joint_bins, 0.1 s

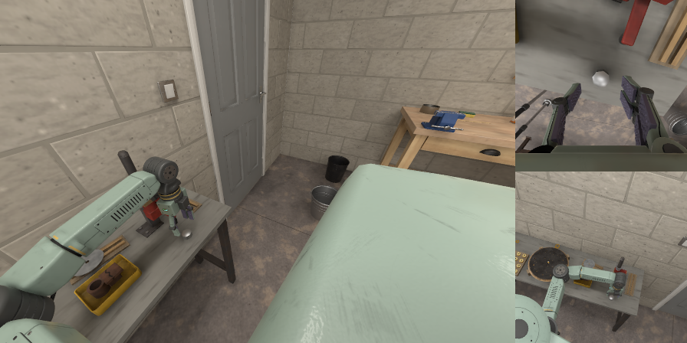R joints -24 87 82 101 91 99 -102, 682 -228 77, 0 0 -100, 42 -91 0, 66. Torso joints 602. Base. Camera 209 -70 608, 49 -65 -58, -80 -61 0

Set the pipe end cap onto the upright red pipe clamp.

128 126 131 128 130 126 128 141 128 128 128 128
